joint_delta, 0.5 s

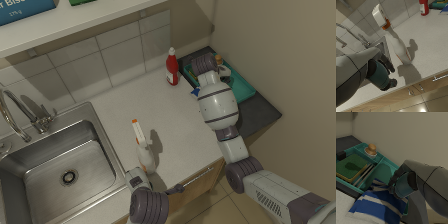R joints 48 8 13 85 -41 -108 61, 717 -513 67, -2 -1 -100, -8 -100 1, 0, tips 23 53 151, 30 70 154, 6 68 153. L joints 34 22 -37 136 9 -110 44, 505 55 102, 0 0 -100, -100 2 0, 25, tips 21 -35 153, 30 -80 155, 6 -81 154. Torso joints 548. Base. Camera 250 103 934, 47 -32 -82, -59 -81 -3

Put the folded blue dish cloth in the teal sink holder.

R512538570454557535476501t501513495i499487495m500497499 L500500500500500499500501t500500500i500500500m500501500 B500500500
